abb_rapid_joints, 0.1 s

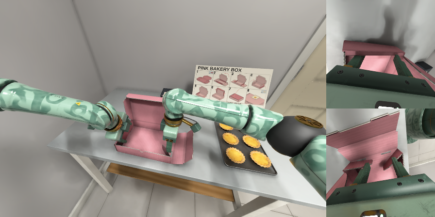R joints 97 5 -88 84 124 -111 29, 481 42 55, -6 2 -100, -100 7 6, 61. L joints -47 126 42 127 78 -64 12, 504 262 47, 45 1 -89, 89 4 45, 77. Torso joints 230. Base. Head 12 37. Camera 195 16 458, 78 16 -60, 20 -98 0
T_ROB_R: MoveAbsJ [97.4,4.6,-87.8,83.6,123.9,-110.7,28.9], vmax, fine, tool0;
T_ROB_R: g_MoveTo 61.2;
T_ROB_L: MoveAbsJ [-47.2,126.2,42.2,127.4,77.6,-63.9,11.9], vmax, fine, tool0;
T_ROB_L: g_MoveTo 77.4;
Set_torso [229.7];
Set_base [0.0,0.0,0.0];
Set_head [11.7,37.3];

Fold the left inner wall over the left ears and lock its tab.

T_ROB_R: MoveAbsJ [96.9,4.4,-88.4,83.3,122.8,-110.6,28.7], vmax, fine, tool0;
T_ROB_R: g_MoveTo 62.5;
T_ROB_L: MoveAbsJ [-47.6,127.1,41.8,125.9,80.0,-63.3,10.4], vmax, fine, tool0;
T_ROB_L: g_MoveTo 75.6;
Set_torso [228.5];
